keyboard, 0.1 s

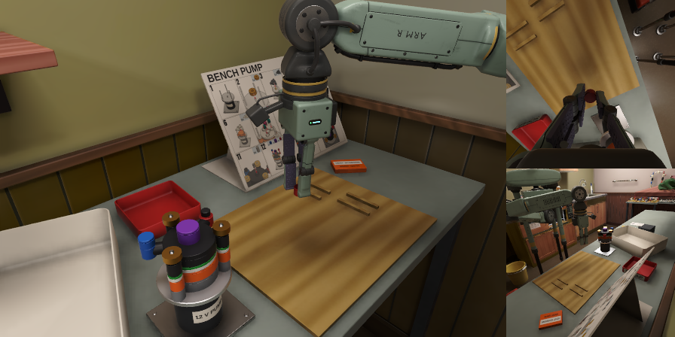R 71 293 493, 1 100 1, 26 0 -97, 18. Base. Camera 1237, -1 47 88, 100 2 0

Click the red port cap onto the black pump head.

> a21 r6 s11 q3 x8
